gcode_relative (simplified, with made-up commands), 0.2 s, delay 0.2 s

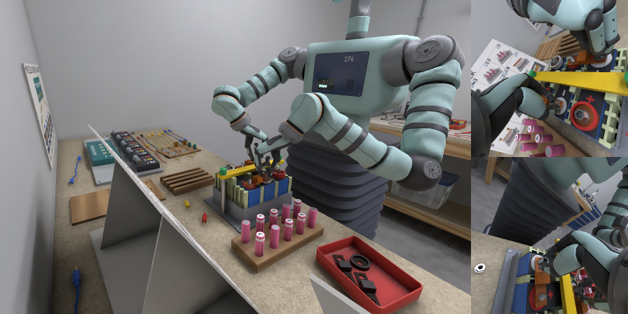R 368 -53 123, 0 0 -100, -84 54 0, 2, tips 13 29 104, 14 49 104, 5 37 53. L 422 51 120, -1 0 -100, -84 54 1, 1, tips 13 -30 104, 14 -50 105, 6 -38 52. Base. Camera 832 476 378, -55 -76 -34, -81 58 2

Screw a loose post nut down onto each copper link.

T1 G91 G1 X0.7 Y-0.4 Z-0.5 A-0.4 B-0.2 C-24.7 S0.0
T2 G91 G1 X-0.4 Y0.0 Z0.1 A-0.2 B-0.1 C-24.4 S0.0
